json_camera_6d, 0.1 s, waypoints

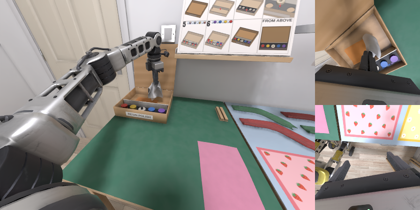R 444 191 73, 0 85 53, 100 -3 6, 110. L -11 -136 611, 4 76 65, 46 56 -69, 2. Base. Head 34 32. Camera 368, 0 -85 -53
{"right": {"position": [0.444, 0.191, 0.073], "rotation": [-0.064, -0.531, 0.845, 0.998, -0.032, 0.056], "gripper": 0.110}, "left": {"position": [-0.011, -0.136, 0.611], "rotation": [0.889, -0.323, 0.326, 0.457, 0.564, -0.687], "gripper": 0.002}, "base": [0.000, 0.000, 0.000], "head": [0.594, 0.560]}

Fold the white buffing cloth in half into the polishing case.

{"right": {"position": [0.444, 0.191, 0.074], "rotation": [-0.064, -0.529, 0.846, 0.998, -0.039, 0.051], "gripper": 0.109}, "left": {"position": [-0.007, -0.137, 0.608], "rotation": [0.765, -0.441, 0.469, 0.643, 0.480, -0.597], "gripper": 0.002}, "base": [0.000, 0.000, -0.001], "head": [0.579, 0.558]}
